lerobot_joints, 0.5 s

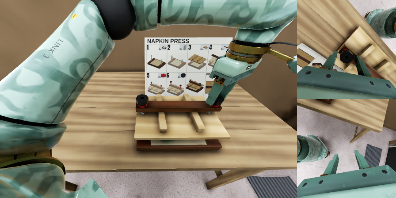R joints 144 101 -83 141 156 -118 21, 363 -341 148, 34 25 -91, 87 -45 20, 50. L joints 142 7 -105 77 158 -108 -17, 552 4 155, -1 0 -100, -89 45 1, 56. Torso joints 139. Base. Head 34 41. Camera 234 47 356, 62 43 -66, 57 -82 0
{"right_j1.pos": 144.2, "right_j2.pos": 101.1, "right_j3.pos": -82.7, "right_j4.pos": 140.5, "right_j5.pos": 155.7, "right_j6.pos": -117.9, "right_j7.pos": 20.5, "right_grip.pos": 46, "left_j1.pos": 141.7, "left_j2.pos": 7.3, "left_j3.pos": -105.0, "left_j4.pos": 76.7, "left_j5.pos": 158.1, "left_j6.pos": -107.8, "left_j7.pos": -17.5, "left_grip.pos": 51, "t1.pos": 139.2, "forward.pos": 0.0, "left.pos": 0.0, "turn_left.pos": 0.0, "pan.pos": 34.4, "tilt.pos": 41.3}

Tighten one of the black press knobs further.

{"right_j1.pos": 144.2, "right_j2.pos": 101.1, "right_j3.pos": -82.6, "right_j4.pos": 140.6, "right_j5.pos": 155.8, "right_j6.pos": -117.9, "right_j7.pos": 20.6, "right_grip.pos": 46, "left_j1.pos": 141.7, "left_j2.pos": 7.3, "left_j3.pos": -105.0, "left_j4.pos": 76.7, "left_j5.pos": 158.3, "left_j6.pos": -107.9, "left_j7.pos": -17.4, "left_grip.pos": 34, "t1.pos": 139.2, "forward.pos": 0.0, "left.pos": 0.0, "turn_left.pos": 0.0, "pan.pos": 34.3, "tilt.pos": 41.3}
